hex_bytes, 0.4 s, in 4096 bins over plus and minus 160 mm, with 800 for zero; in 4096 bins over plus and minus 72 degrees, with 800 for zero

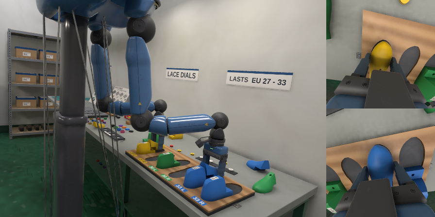R 248 387 883, 0 100 0, 59 0 -81, 73. L -1 388 1176, 0 100 0, 59 0 -81, 59. Base. Camera 436, 1 15 99, 100 -9 0

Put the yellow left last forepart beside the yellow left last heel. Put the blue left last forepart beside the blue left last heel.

7E98048B78008008005437F88018A88017FF80D7A6800800800
